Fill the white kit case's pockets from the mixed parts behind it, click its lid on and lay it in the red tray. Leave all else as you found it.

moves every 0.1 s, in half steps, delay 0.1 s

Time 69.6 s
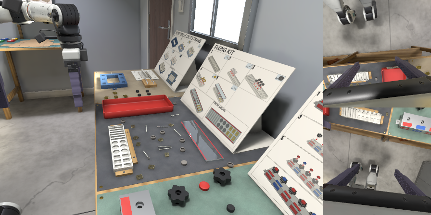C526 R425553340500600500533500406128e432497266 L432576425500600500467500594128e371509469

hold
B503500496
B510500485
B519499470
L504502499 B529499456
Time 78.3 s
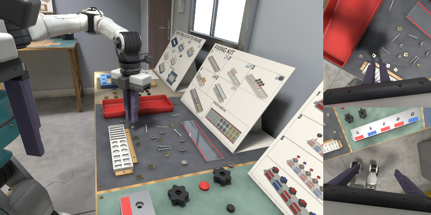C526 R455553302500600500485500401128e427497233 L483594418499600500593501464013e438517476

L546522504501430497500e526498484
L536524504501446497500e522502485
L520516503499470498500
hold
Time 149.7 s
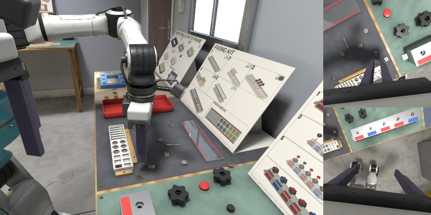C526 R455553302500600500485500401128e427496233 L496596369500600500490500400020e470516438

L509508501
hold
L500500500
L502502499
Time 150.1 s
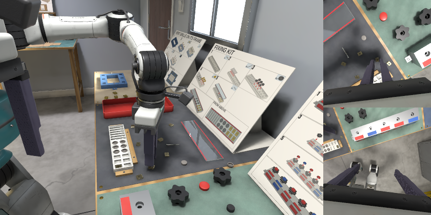C526 R455553302500600500485500401128e427496233 L499597369500600500484500401020e470517437

L502510499
L500518500
L500520500
L500516500
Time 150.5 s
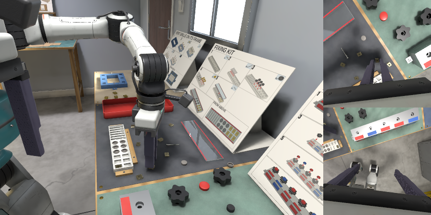C526 R455553302500600500485500401128e427496233 L499599369500600500484500401020e470518437

L500510500
L500508500499500498489
hold
hold
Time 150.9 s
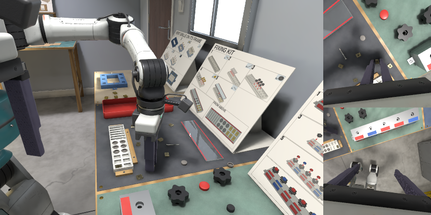C526 R455553302500600500485500401128e427496233 L499602369500600500484500401020e470519437

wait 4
L500500500500500500490
hold
hold
L500498500
L500486500
L497474499500498500500
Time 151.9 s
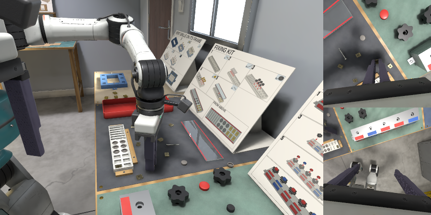C526 R455553302500600500485500401128e427496233 L499602369500600500484500401011e470519437

L482468498500486500500
L464468496501472502500e497478508
Re502504499 L447478495501460502500e495478508
L440492493500454500500
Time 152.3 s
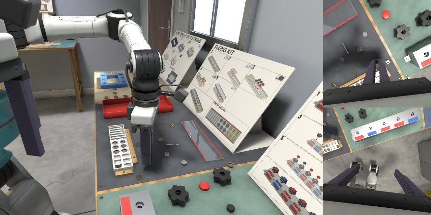C526 R455552302500600500485500401128e427496233 L494595369500600500499500400011e469514439

L445508495500456500500
L456516497501464502500
L474516499501480502500
L491506499
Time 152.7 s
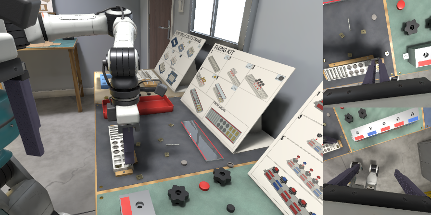C526 R455553302500600500485500401128e427497233 L482597368500600500528500404011e469515440

hold
hold
L502504499
L500508500
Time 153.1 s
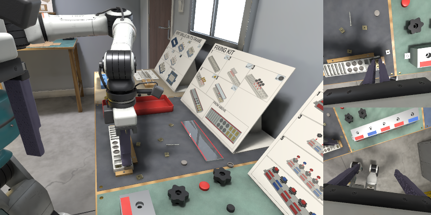C526 R455553302500600500485500401128e427497233 L482598368500600500529500404011e469515440

L500508500
L500506500500498500510
L500502500500498500508
hold
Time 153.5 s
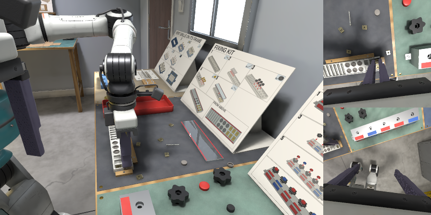C526 R455553302500600500485500401128e427497233 L482599368500600500529500404011e469516440

hold
L500500500
hold
L500498500
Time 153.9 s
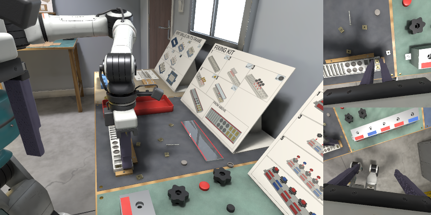C526 R455553302500600500485500401128e427497233 L482599368500600500529500404019e469516440

L500488500
L503476501498498501500
L515472507500480500500
L529478515500458500500
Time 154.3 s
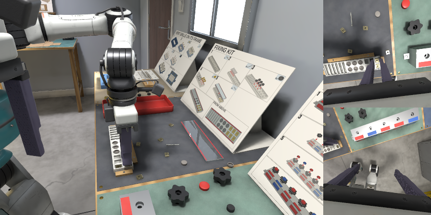C526 R455553302500600500485500401128e427497233 L483595368500600500535500406019e468514441

L545486522500436500500
L556494530500422500500
L561502532500412500500e497498508
L564508533500408500500e499500503
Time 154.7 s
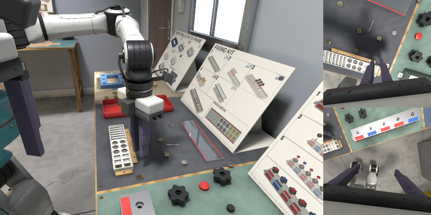C526 R455553302500600500485500401128e427496233 L495593374500600500580500440019e467514443

L564514533500410500500e500504500
L559520531500416500500
L550524524500430500500
L537526518502448499500
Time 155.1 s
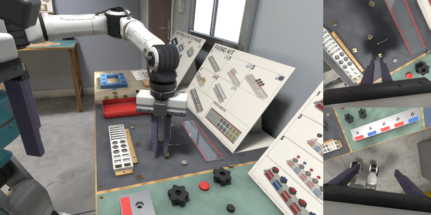C526 R455553302500600500485500401128e427497233 L508597381499600499600501498019e468516443

L519518512501470497500
hold
hold
hold
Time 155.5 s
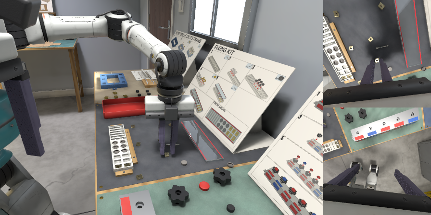C526 R455553302500600500485500401128e427497233 L510599382500600500599500512019e468517442

L502506499500502500500
L500514500500504500500
L498516501
L498512501500502500489
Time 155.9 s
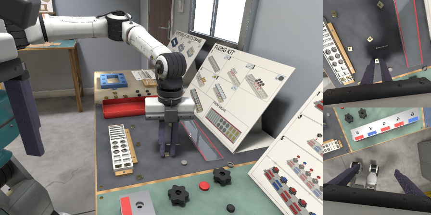C526 R455553302500600500485500401128e427497233 L510602382500600500600500510019e468518442

L500506500
hold
hold
hold
